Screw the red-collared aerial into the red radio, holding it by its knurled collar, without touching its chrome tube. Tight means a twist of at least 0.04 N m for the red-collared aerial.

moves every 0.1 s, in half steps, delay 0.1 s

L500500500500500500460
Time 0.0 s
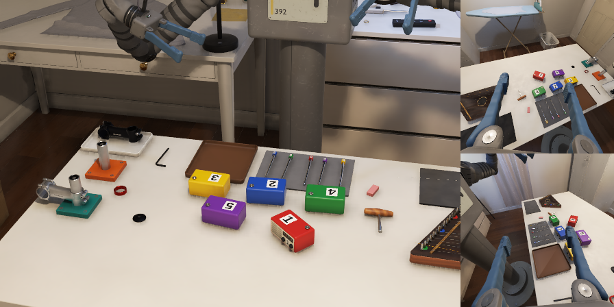C533 R467670655585536462460496408124e419703742 L579639605449556435425508566124e683646657

L494512493505498498460
L486528483514494493460
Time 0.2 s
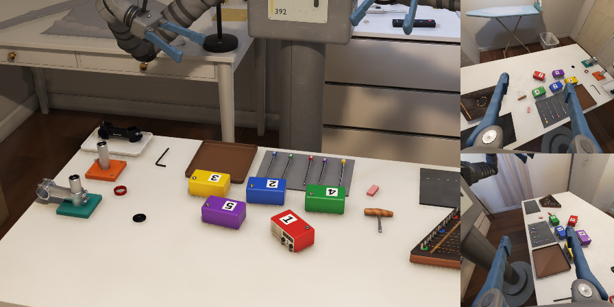C533 R467670655585536462460496408124e419703742 L579639605449556435425508566124e683647657

L472556478526490488500
L457582483534486485460
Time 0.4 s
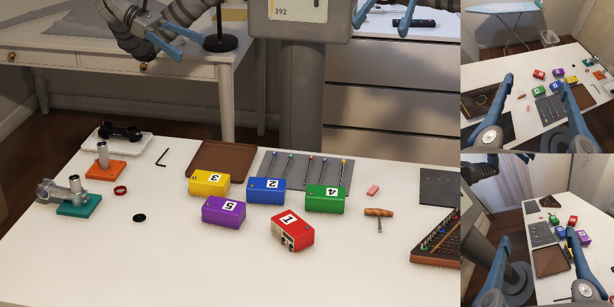C533 R467670655585536462460496408124e419703742 L578642603451561437424506565084e679648652

L449604496540484481460
L443620509542482480460
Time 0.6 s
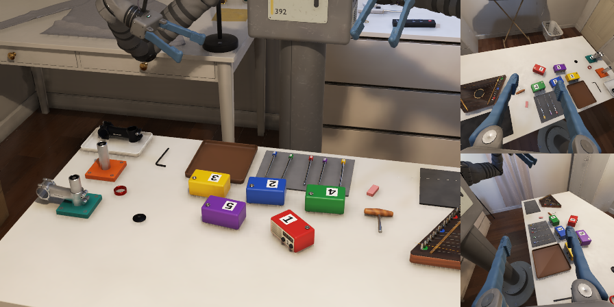C533 R467670655585537462460496408124e419703742 L574650602456569442422503562084e673649644

L445628523542482480460
L447632533540482481500
